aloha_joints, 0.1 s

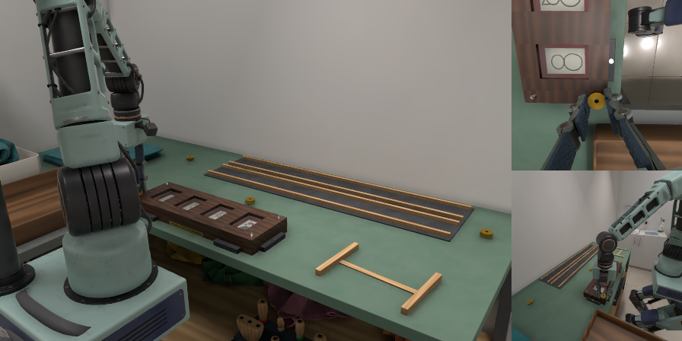R joints -65 24 -22 109 12 48 111, 344 332 64, 1 1 -100, -96 -27 -1, 25. Torso joints 258. Base. Camera -336 -601 512, 73 58 -35, 61 -79 -3
[-1.129, 0.421, -0.383, 1.903, 0.205, 0.845, 1.934, 0.18, 0.258, 0.000, 0.000, 0.000]

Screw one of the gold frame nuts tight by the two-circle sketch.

[-1.197, 0.438, -0.471, 1.903, 0.264, 0.851, 2.310, 0.14, 0.258, 0.000, 0.000, 0.000]
